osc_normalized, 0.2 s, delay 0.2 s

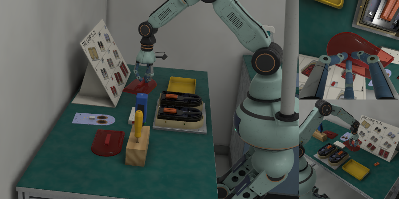R 503 -161 111, 1 0 -100, 26 97 0, 12, tips 0 -13 146, 13 7 146, -13 7 146. Base. Camera 321 1789 871, 7 -91 -40, -99 -10 6

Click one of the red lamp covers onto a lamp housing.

[-0.188, 0.079, 0.033, 0.003, 0.001, -0.384, 1.00, 0.000, 0.000, 0.000, 0.000, 0.000, 0.000, 0.000, 0.000, 0.000, 0.000, 0.000, 0.000]
